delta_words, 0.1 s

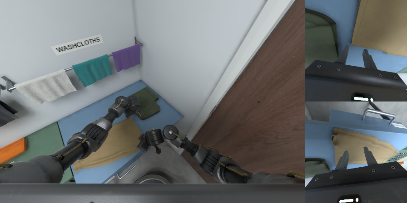R -84 738 253, -48 86 15, -44 -9 -90, 46. L -175 748 468, -26 96 14, -81 -14 -57, 42. Base. Head 0 50. Camera 1621, 0 77 64, 100 0 0

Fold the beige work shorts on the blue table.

R left 4 down 7 away 5 tipnear 7 cw 7 tipright 3 L right 0 B500500500
